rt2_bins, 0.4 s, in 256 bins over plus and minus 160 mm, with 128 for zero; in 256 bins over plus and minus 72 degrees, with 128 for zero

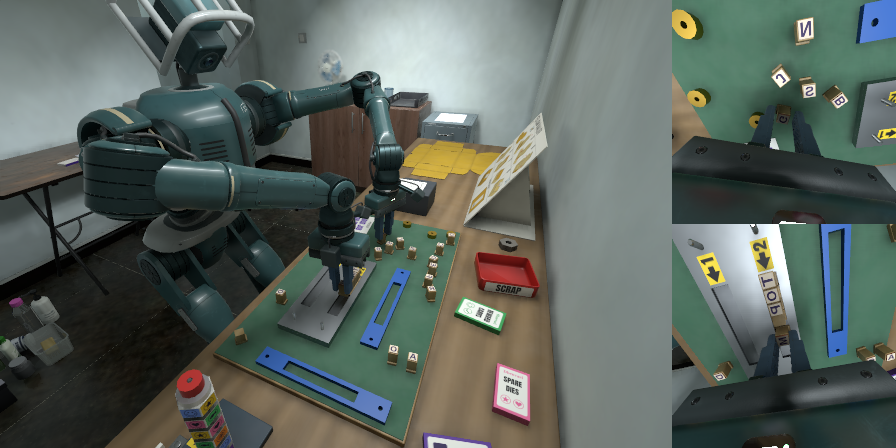R 472 -117 66, 6 0 -100, 100 1 6, 16. L 472 138 50, 0 0 -100, -37 -93 0, 26. Base. Camera 697 -571 511, -40 77 -51, 89 45 -2

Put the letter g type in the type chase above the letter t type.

0 128 128 120 128 128 128 255 128 128 121 128 128 128 255 128 128 128
